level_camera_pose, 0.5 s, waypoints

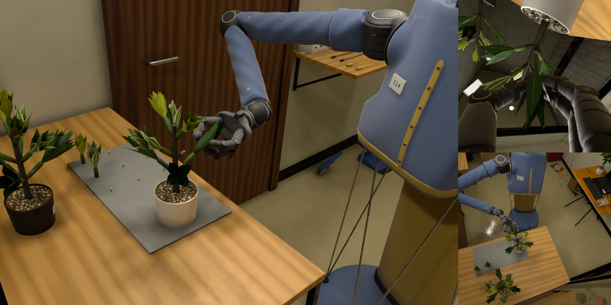R -38 567 964, -53 -12 -84, 77 33 -54, 26, tips 0 -25 176, 15 22 177, -15 25 178. Base. Camera 772, 2 53 85, 100 -4 0
R491642491447488416577533446026t500500500i500500500m500500500 B500500500

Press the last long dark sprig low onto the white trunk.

R491641491446491416578532447010t500521492i500485495m500480493
